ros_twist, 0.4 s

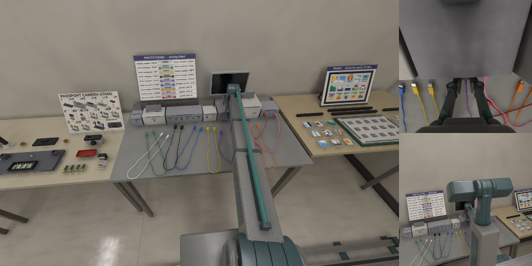R 883 -130 904, 4 0 -100, -1 -100 0, 16. Base. Camera 35 162 1659, 68 -7 -73, -10 -100 0

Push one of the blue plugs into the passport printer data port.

twist: {linear: {x: -0.002, y: 0.001, z: 0.008}, angular: {x: 0.00, y: 0.00, z: 0.00}}
gripper: {position: 0.026}
cmd_vel: {linear: {x: 0.000, y: 0.000}, angular: {z: 0.000}}
